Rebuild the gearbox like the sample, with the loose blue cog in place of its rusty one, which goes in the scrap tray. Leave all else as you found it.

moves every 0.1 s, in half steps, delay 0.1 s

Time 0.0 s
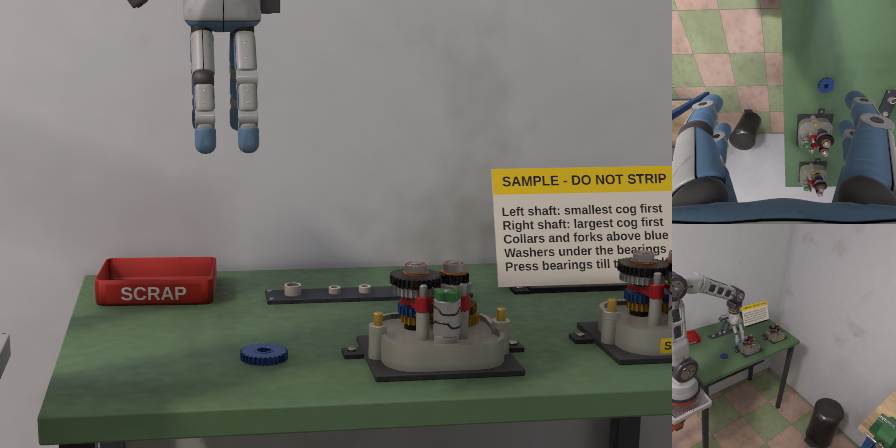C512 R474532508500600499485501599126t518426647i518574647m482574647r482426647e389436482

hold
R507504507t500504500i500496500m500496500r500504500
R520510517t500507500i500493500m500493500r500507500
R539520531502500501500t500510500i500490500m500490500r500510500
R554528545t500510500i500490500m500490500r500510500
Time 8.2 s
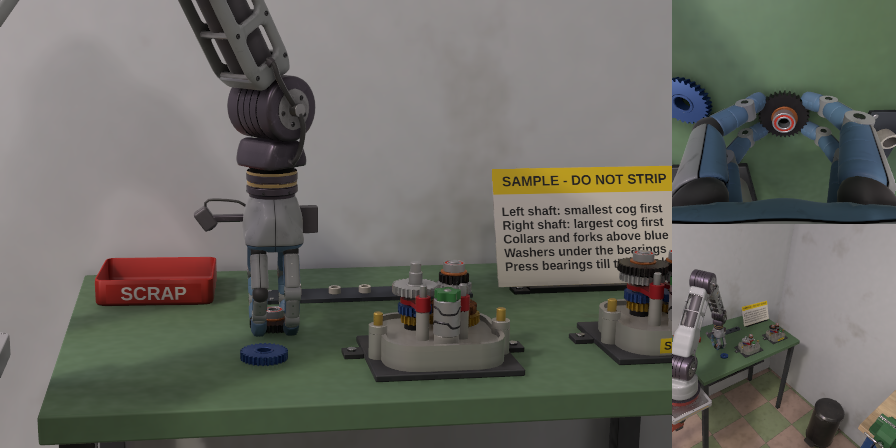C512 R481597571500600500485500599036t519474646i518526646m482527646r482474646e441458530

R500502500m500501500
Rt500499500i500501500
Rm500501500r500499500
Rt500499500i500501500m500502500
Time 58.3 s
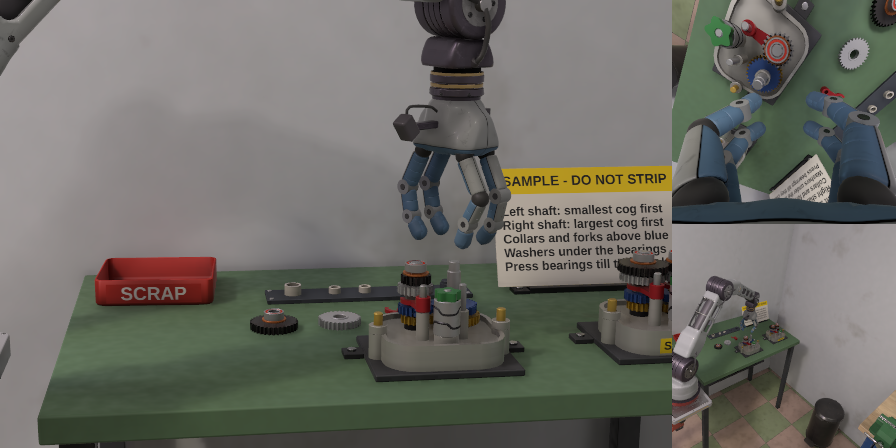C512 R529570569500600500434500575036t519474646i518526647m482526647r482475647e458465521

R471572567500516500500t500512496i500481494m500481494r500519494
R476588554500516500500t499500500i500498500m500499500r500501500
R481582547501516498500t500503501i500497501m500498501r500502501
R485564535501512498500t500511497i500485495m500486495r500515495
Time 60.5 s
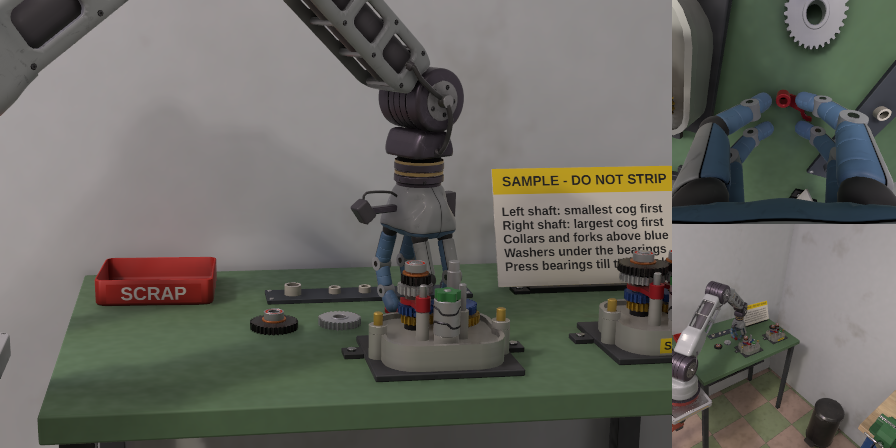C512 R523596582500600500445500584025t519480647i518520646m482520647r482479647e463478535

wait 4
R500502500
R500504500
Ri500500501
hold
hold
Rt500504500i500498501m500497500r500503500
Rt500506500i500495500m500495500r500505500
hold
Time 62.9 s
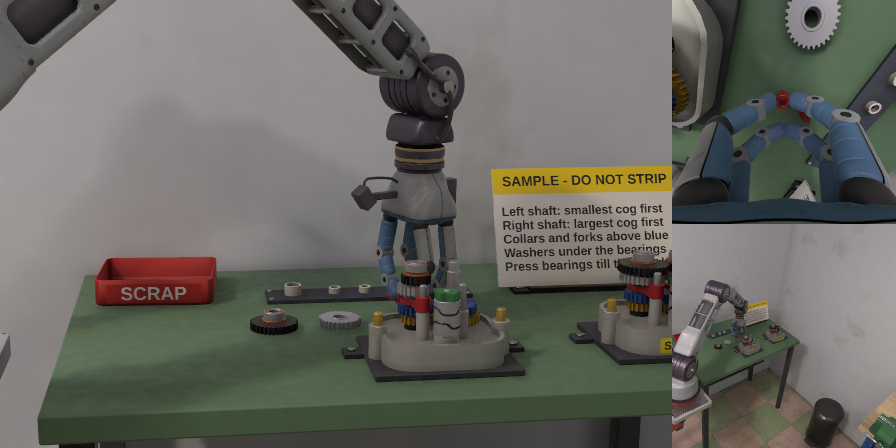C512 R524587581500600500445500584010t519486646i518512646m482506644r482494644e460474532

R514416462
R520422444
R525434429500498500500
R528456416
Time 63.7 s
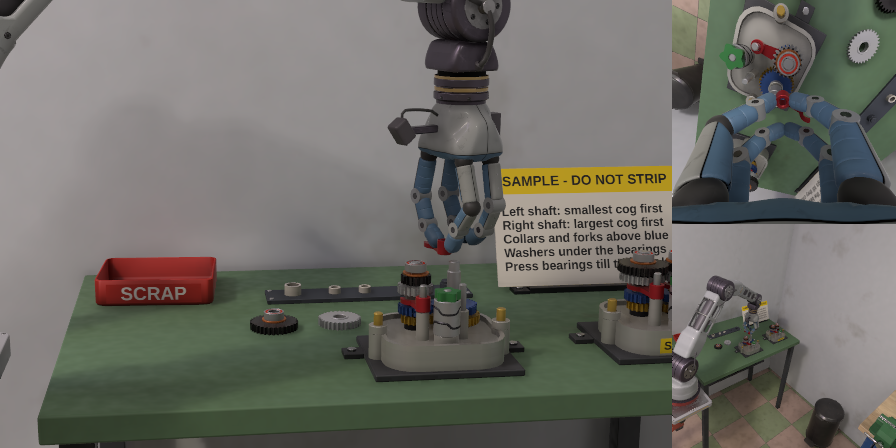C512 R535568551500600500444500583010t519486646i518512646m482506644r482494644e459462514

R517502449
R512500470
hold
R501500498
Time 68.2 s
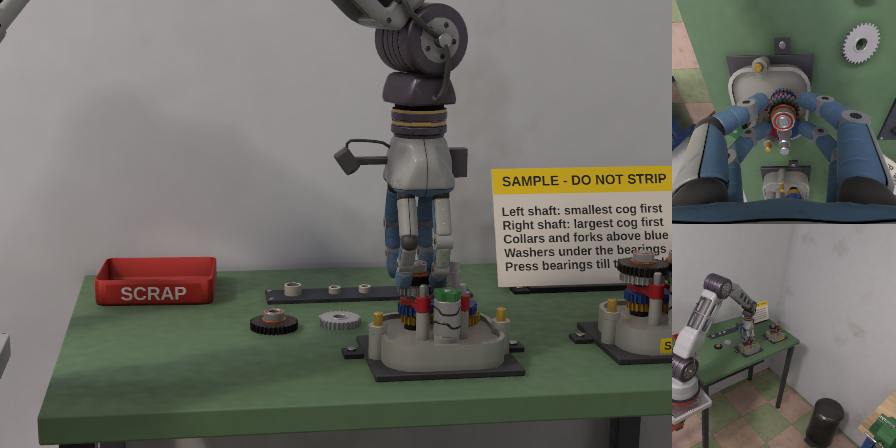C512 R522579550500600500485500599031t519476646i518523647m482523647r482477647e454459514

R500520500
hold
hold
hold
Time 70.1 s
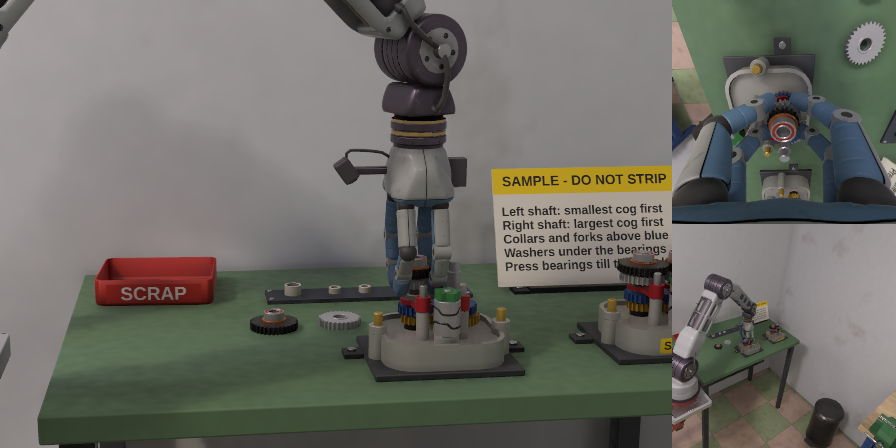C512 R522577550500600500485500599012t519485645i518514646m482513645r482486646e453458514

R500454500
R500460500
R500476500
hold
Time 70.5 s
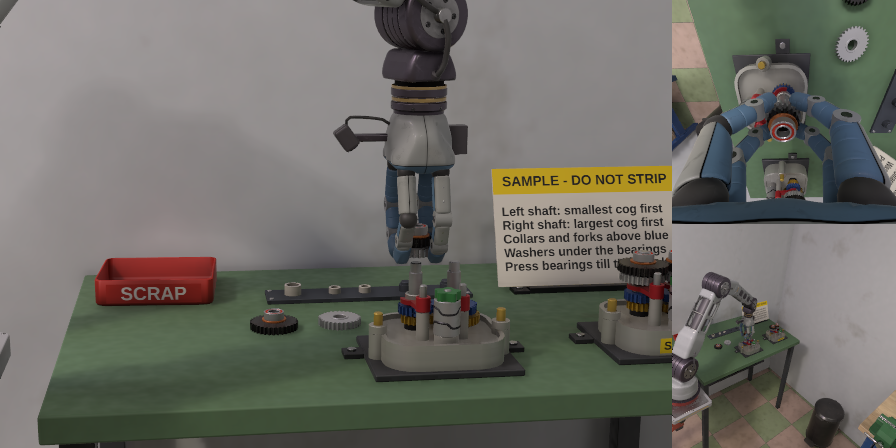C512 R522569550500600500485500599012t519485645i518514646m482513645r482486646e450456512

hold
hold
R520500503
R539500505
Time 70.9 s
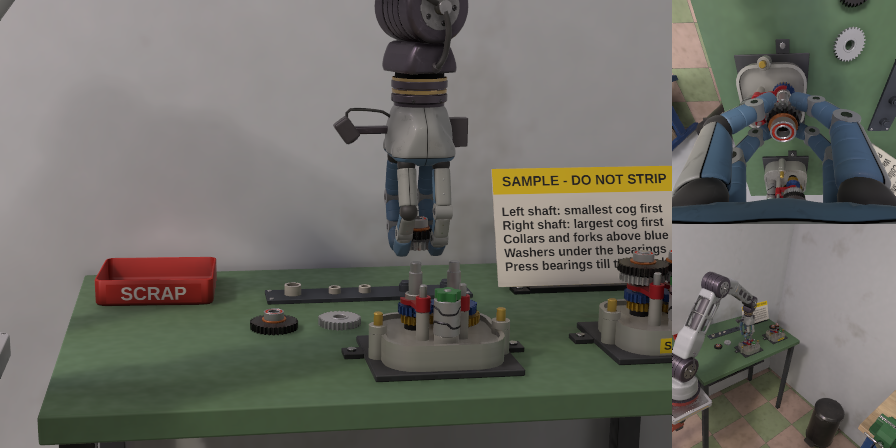C512 R523568550500600500485500599012t519485645i518514646m482513645r482486646e451456512

R550502507
R545500507
R530504505
R515508502
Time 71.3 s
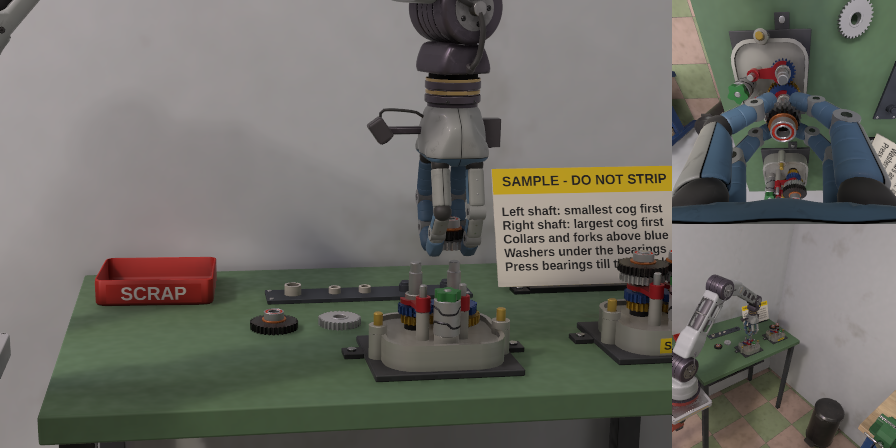C512 R532569551500600500485500599012t519485645i518514646m482513645r482486646e457461514

R504510500
R500512500
R497516501
R500522500
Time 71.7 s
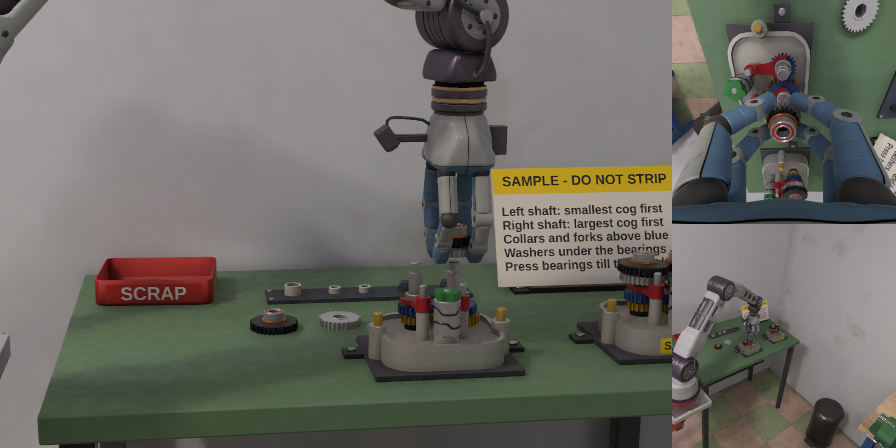C512 R532572552500600500485500599012t519485645i518514646m482513645r482486646e458462514

R500524500
R500526500
R500526500
R500524500
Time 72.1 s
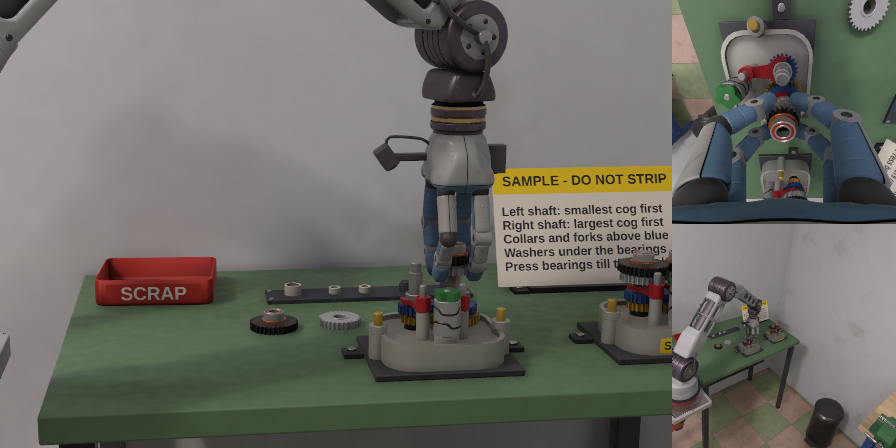C512 R532577552500600500485500599012t519485645i518514646m482513645r482486646e460464515

R500522500
R500520500
R500512500
R500504500
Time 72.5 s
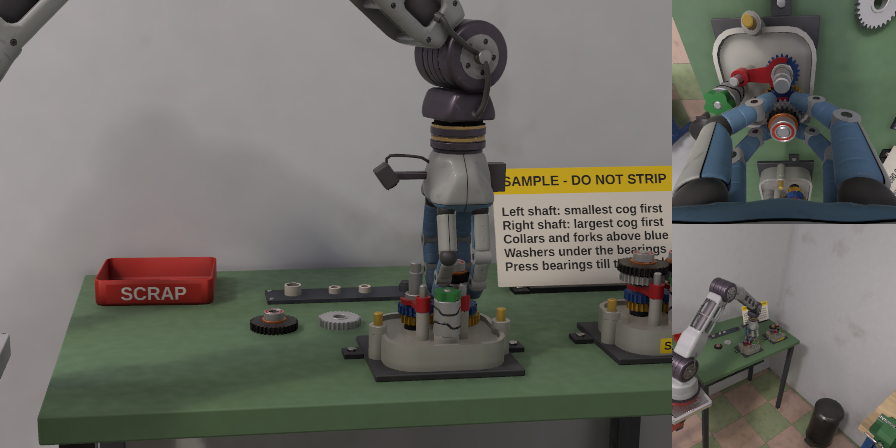C512 R532581552500600500485500599012t519485645i518514646m482513645r482486646e462466516

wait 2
Rt499507498i501488496m501490497r501512496
R500500500t500502499i500496499m500497499r500504499
Rt500499500i500501500m500501500r500499500
R500500500
Rt500499500
R500498500i500501500m500501500r500499500
R500482500t500497500i500503500m500503500r500497500
R500462500t499492500i500509500m500509500r500492500
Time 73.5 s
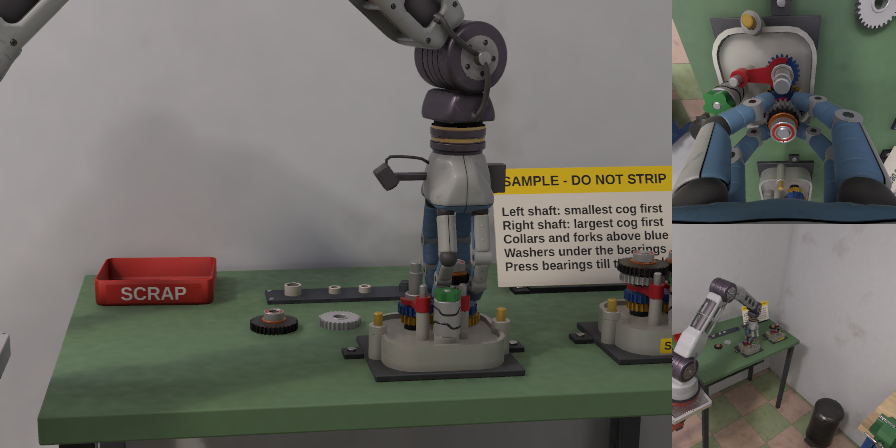C512 R532581552500600500485500599017t519483646i518516647m482515646r482483646e461465516

R500442500t499487500i500514499m500514500r500487500
R496434502i500512500m500513500
R481442516r500493500
R461458532i500503500m500503500
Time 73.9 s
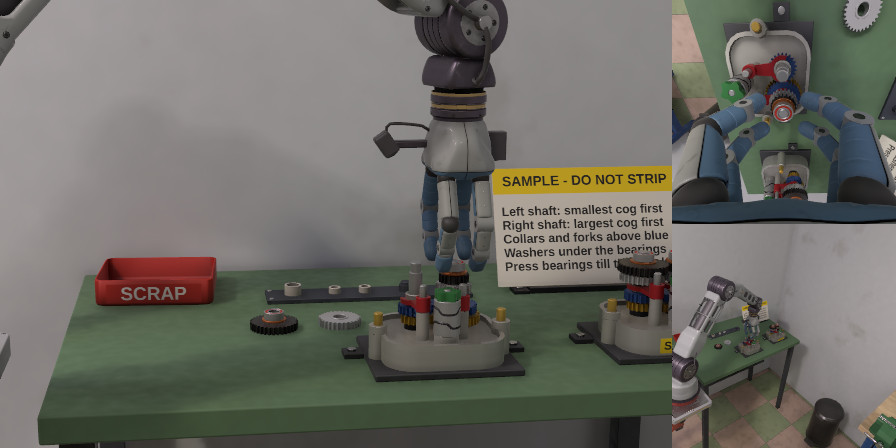C512 R532569552501600500485500599042t519471646i518529646m482528646r482471646e456460514

R441482546500498500500
R429500555502496501500
R423520560
R424536559499498502500
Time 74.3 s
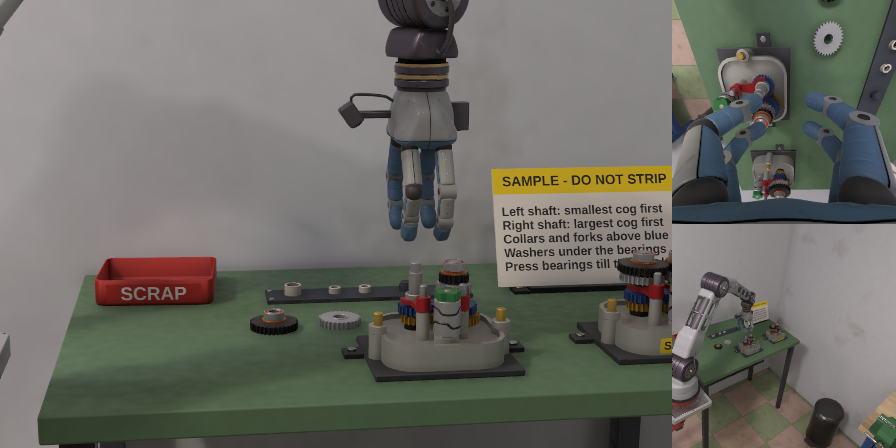C512 R519566562500600500483500599045t518470646i518530646m482530646r482470646e448456518

R437564548499496502500
R454584537
R463592529500498500500
R465582526500498500500
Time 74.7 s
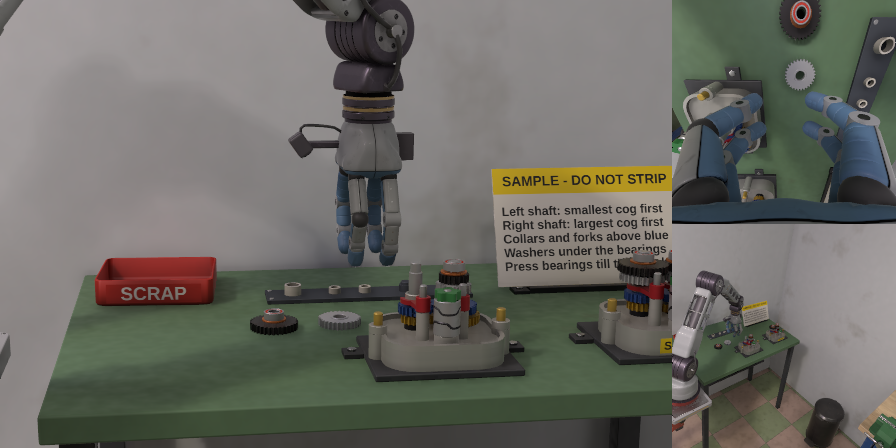C512 R505582572500600499481501598045t518470646i518530646m482530646r482470646e448460526

R473562521
R480542513
R490520508501498498500
hold
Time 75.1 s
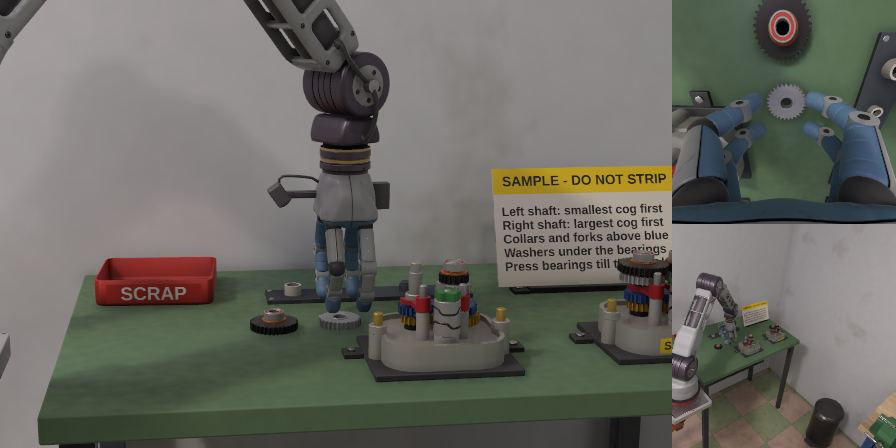C512 R501592576500600500481500598045t518470646i518530646m482530646r482470646e450464530

hold
hold
R498512499
R497524501
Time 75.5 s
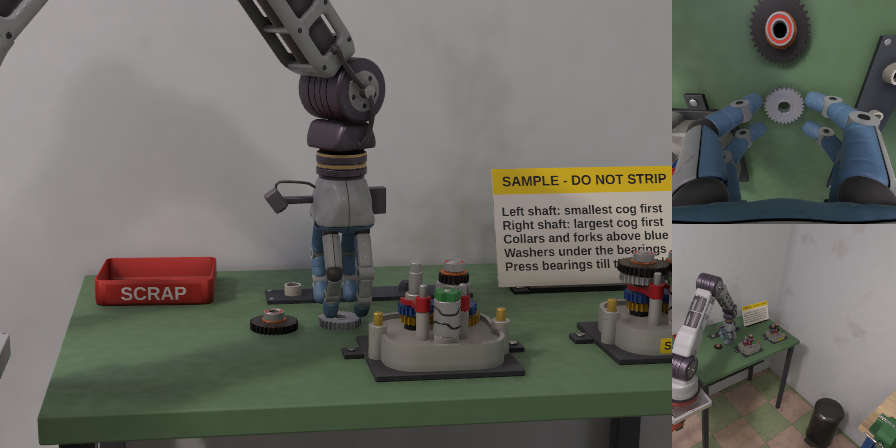C512 R501594576500600500480500598045t518470646i518530646m482530646r482470646e450464531

R497528501
R500520500
R500512500
Rt500500501
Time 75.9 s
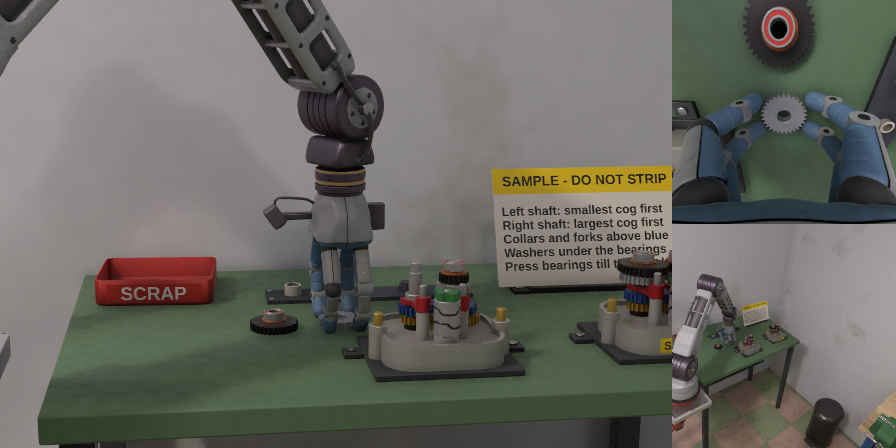C512 R500597576501600500480500598044t518470647i518530646m482529646r482470646e451466532

Ri500500501m500500501
Rr500500501
Rt500501500i500499501m500499501r500501501
Rt500505500i500496500m500496500r500504500
Ri500495500m500495500r500505500
Rt500505500i500495500m500495500
Rt500505500i500495500m500495500r500505500
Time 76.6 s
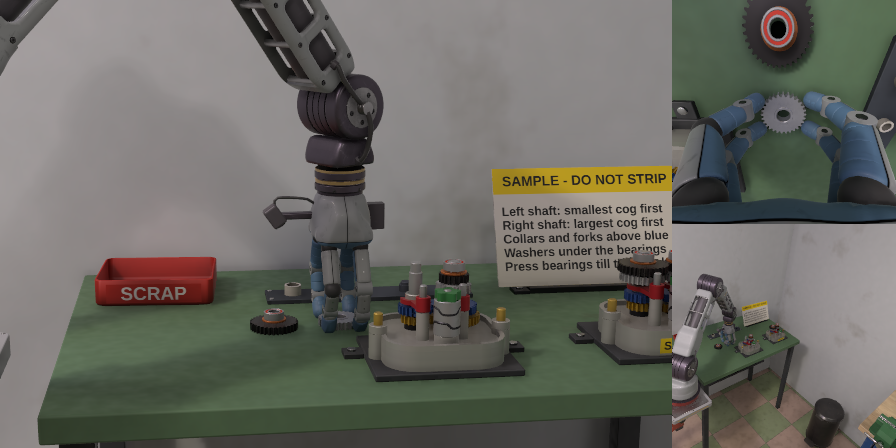C512 R500597576501600500480500598038t518474647i518527647m482527647r482472646e451466532

Rt500505500i500495500m500495500r500505500
Rt500501500i500495500m500495500r500505500
Rt500501500i500499500m500499500r500501500
Rt500507498i500492498m500492498r500507498
Rt500512496i500485495m500484495r500515495
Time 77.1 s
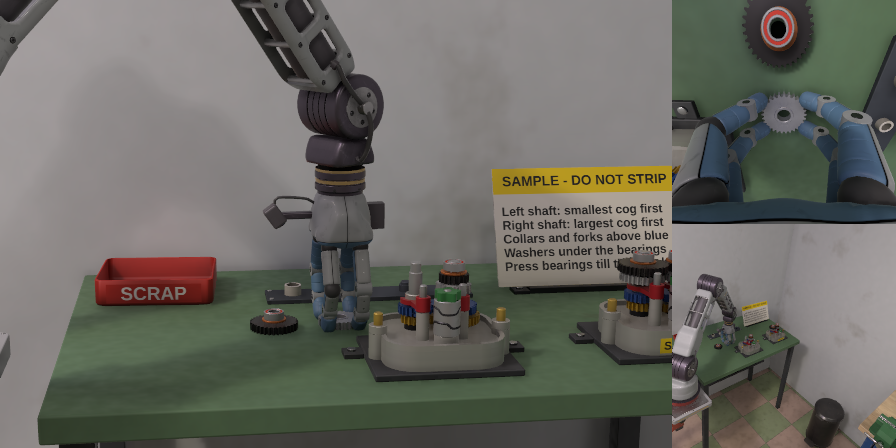C512 R500597576501600500480500598031t519477647i518523646m482523646r482477646e451466532

R501502498t500516494i500479492m500479492r500521492
R501486498i500480493r500519493
R501464498
R503434495
R510414487t499513496
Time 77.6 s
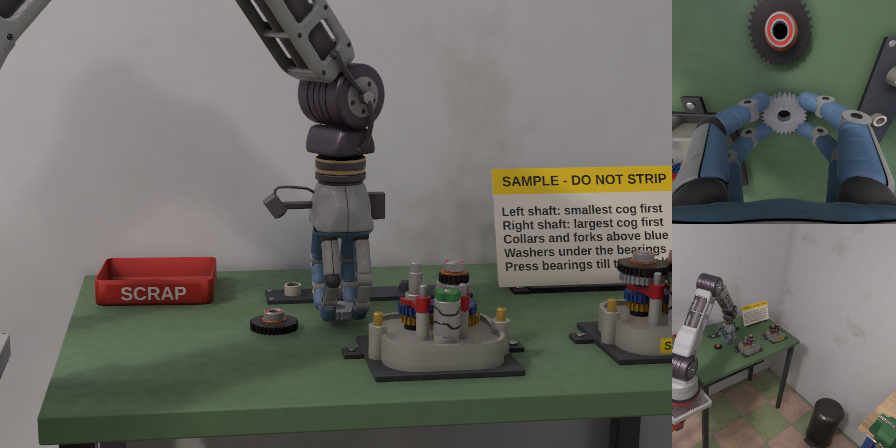C512 R501590575500600500480500598029t519478646i518523646m482522646r482478646e449462529

R521406473
R534410460
R547424442
R558444430
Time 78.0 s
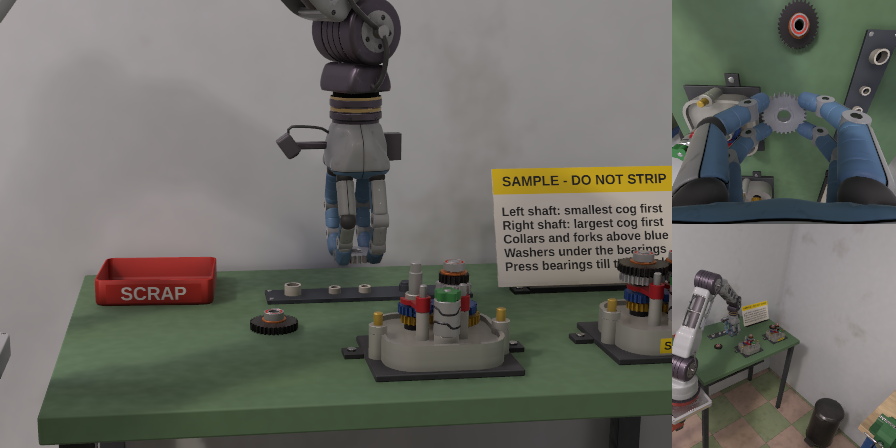C512 R508571567500600500480500598029t519478646i518523646m482522646r482478646e445455520

R562472423
R559492428
R546502441
R531502461500500500500
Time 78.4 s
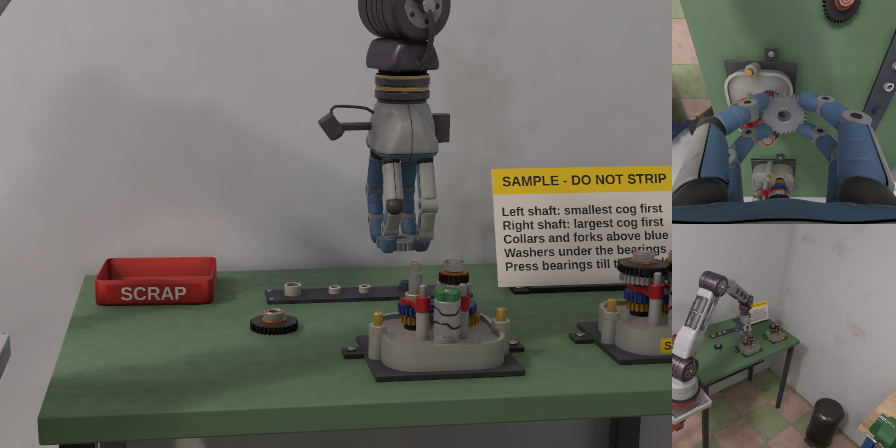C512 R519568552500600500480500598029t519478646i518523646m482522646r482478646e449455513

R517500480
hold
hold
hold
R498504499
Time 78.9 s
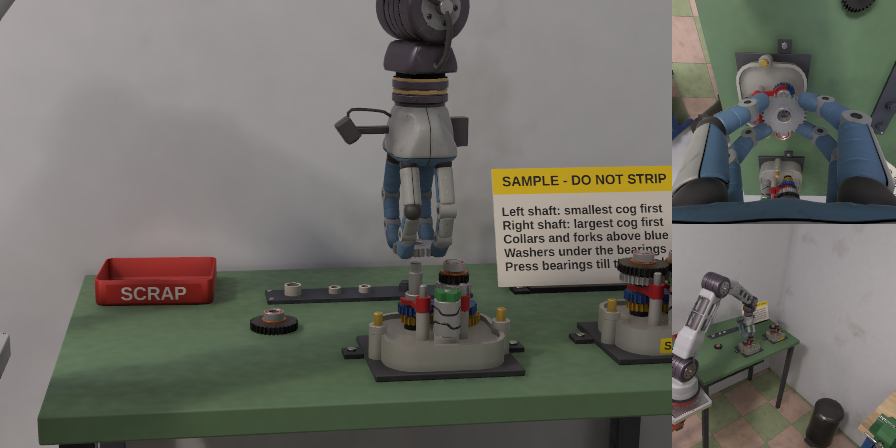C512 R522568550500600500480500598029t519478646i518523646m482522646r482478646e450456512

R498510499
R500516500
R500518500
R500520500
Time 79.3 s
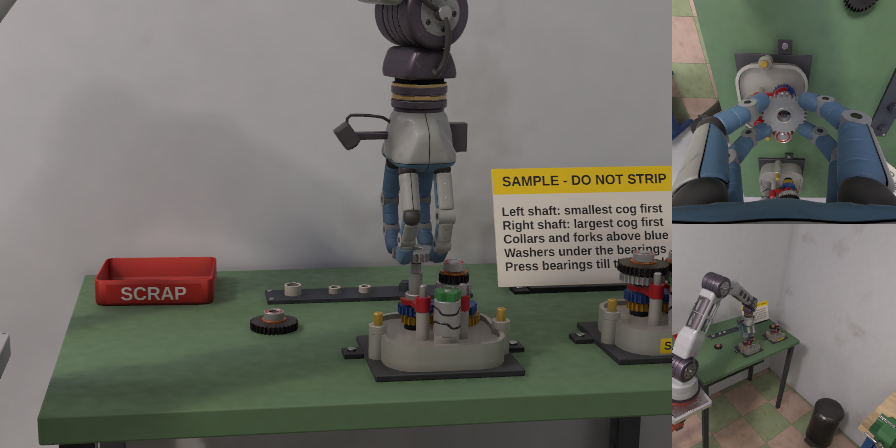C512 R522571550500600500480500598029t519478646i518523646m482522646r482478646e451456512

R500520500
R500526500
R500528500
R500528500
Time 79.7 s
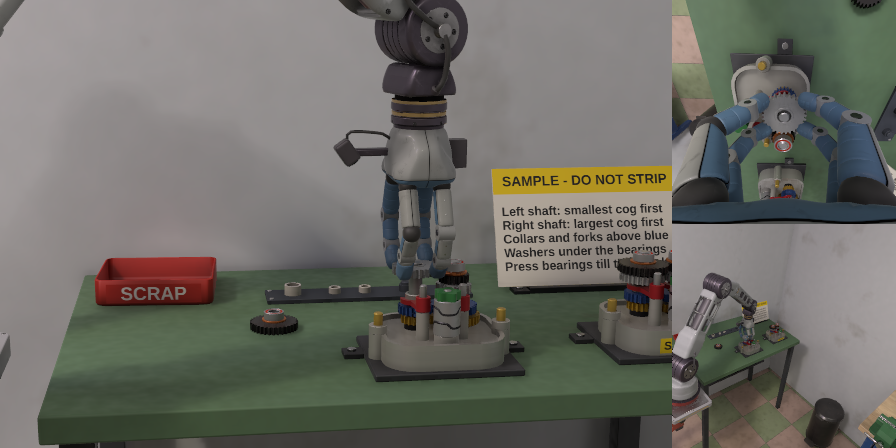C512 R522577550500600500480500598029t519478646i518523646m482522646r482478646e453458513

R500522500
R500514500
hold
hold
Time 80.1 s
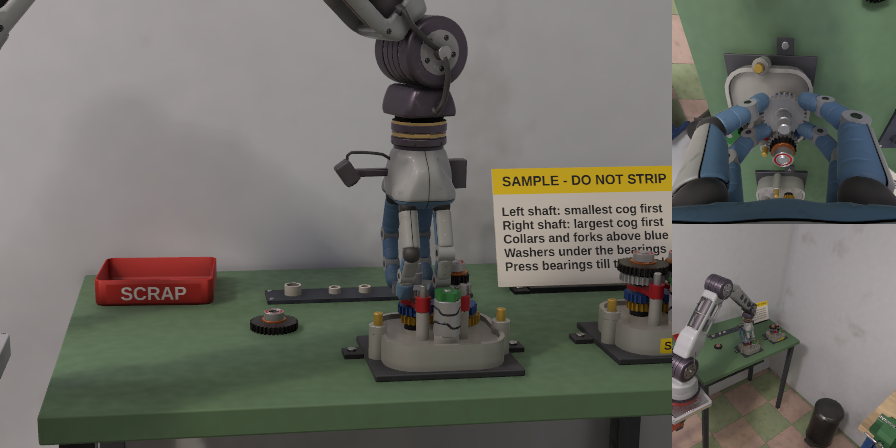C512 R522580550500600500480500598030t519477646i518523646m482523646r482477646e455460514

Rt500507498i500490497m500490497r500509497
Rt500500499i500499500m500499500r500501500
R500498500t500499500i500501500m500501500r500499500
hold
Rt500499500i500501500m500501500r500499500
R500498500
R500482500t500495500i500505500m500505500r500496500
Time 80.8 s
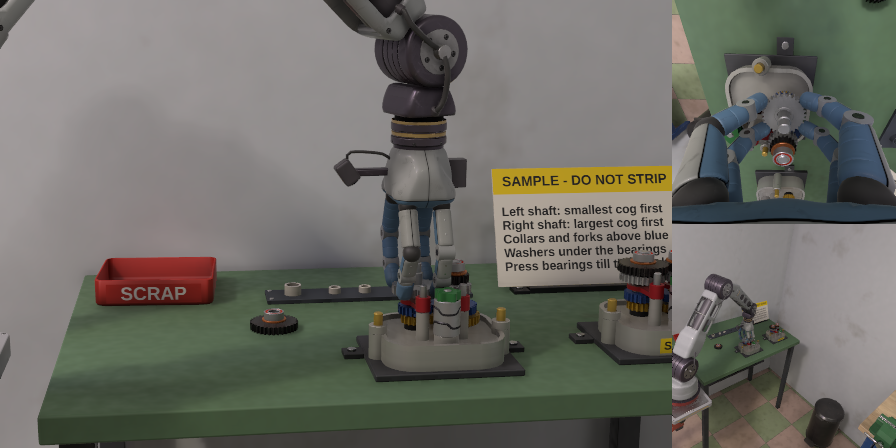C512 R522579550500600500480500598034t519475646i518525646m482525646r482475646e455459514

R500462500t500491500i500509500m500509500r500491500
R497444501t500492500i500508500
R493438503t500496500i500505500m500505500r500495500
R474448515i500501500
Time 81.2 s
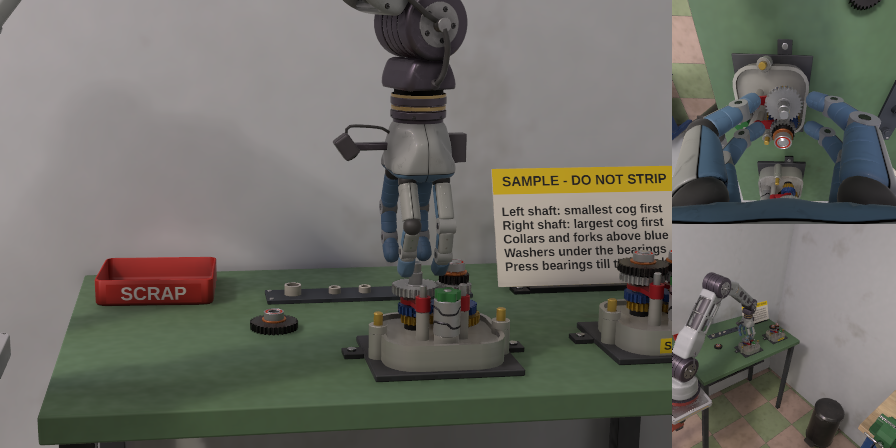C512 R521569550500600500480500598050t519467646i518533646m482533646r482467646e450455512

R450470528500502500500
R429492539
R419510544499502502500
R415530546499502502500
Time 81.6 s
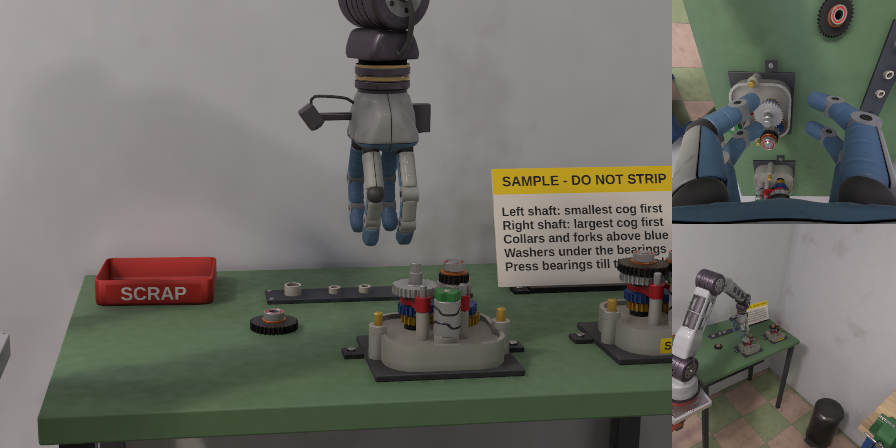C512 R508566557500600500481500598050t519467646i518533646m482533646r482467646e441451513

R416546545500504500500
R425562541
R432570538502504501500
R438570532
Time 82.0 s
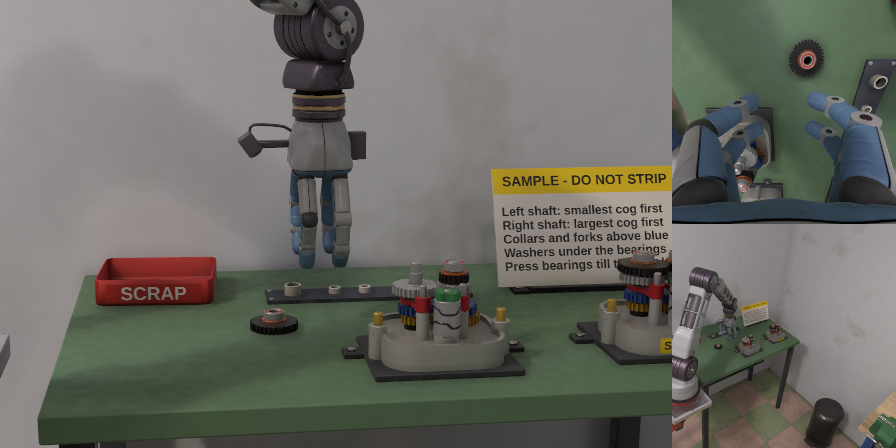C512 R489580567500600500484500599050t519467646i518533646m482533646r482467646e438452520

R444562529500502500500
R458548523500502500500
R469534516
R483516508
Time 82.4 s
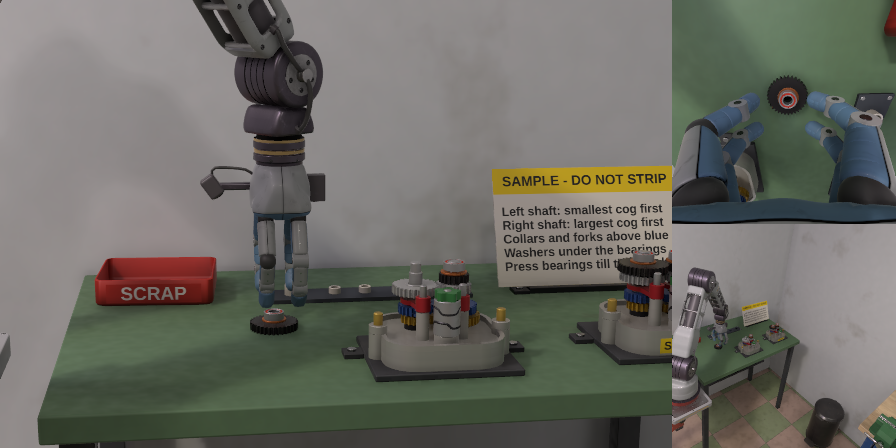C512 R482589571500600500485500599050t519467646i518533646m482533646r482467646e438455526

hold
hold
hold
R503510499
R503522499
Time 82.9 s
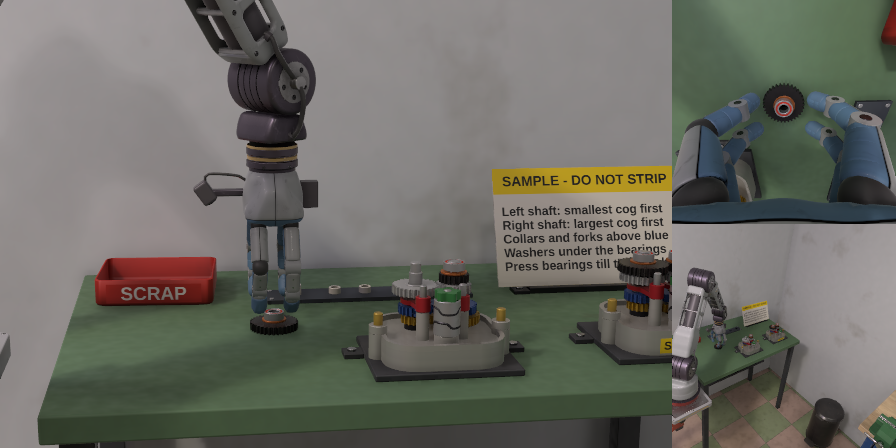C512 R481590572500600500485500599050t519467646i518533646m482533646r482467646e438455527

R501530498
R500530500
R500526500
R500520500
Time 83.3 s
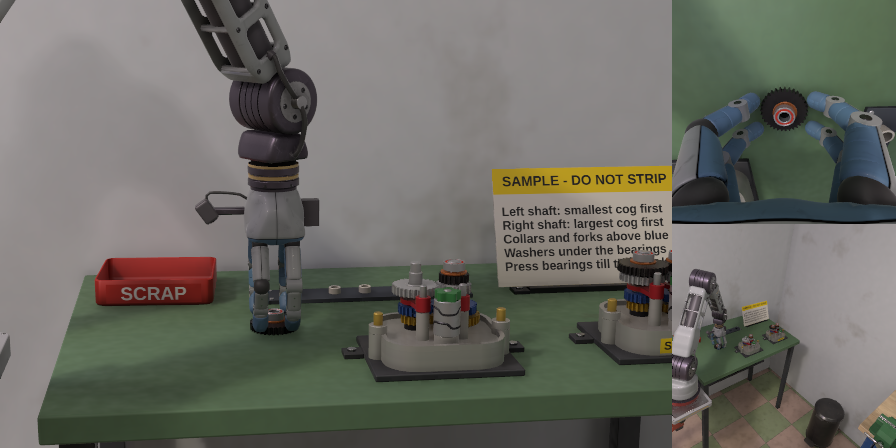C512 R481597571500600500485500599050t519467646i518533646m482533646r482467646e441458530

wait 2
Rt500501500i500499500m500499500r500501500
Rt500505500i500495500m500496500r500504500
hold
Rt500505500m500496500
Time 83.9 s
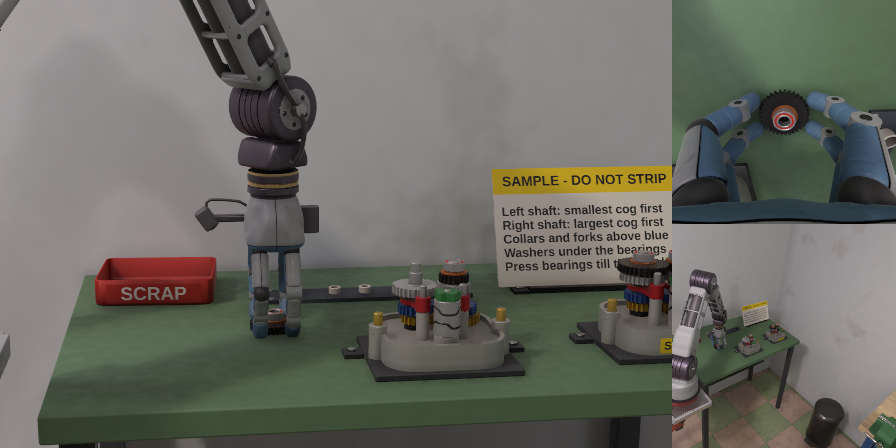C512 R481597571500600500485500599044t519471646i518530646m482531646r482469646e441458530

Rt500505500i500496500m500496500r500504500
Rt499500500i500496500m500496500r500504500
Ri500501500m500496500r500504500
Rt500499500i500501500m500501500r500504500
